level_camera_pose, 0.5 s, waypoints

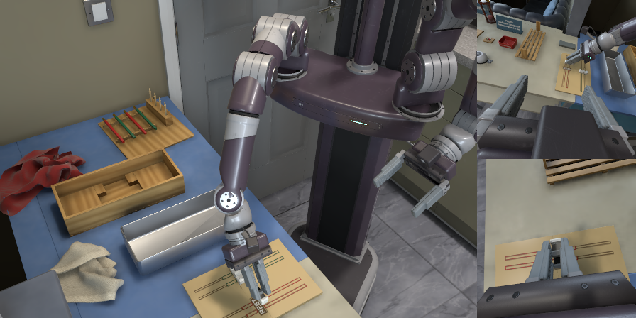R 45 896 601, 31 79 -53, -86 0 -51, 17. L 333 695 700, -74 47 -49, -56 -2 83, 94. Base. Camera 971, 0 65 76, 100 0 0
R511724400531579447414500449017 L583674425426547451444498583094 B500500500

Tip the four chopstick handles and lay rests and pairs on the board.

R511728400530579447414499450000
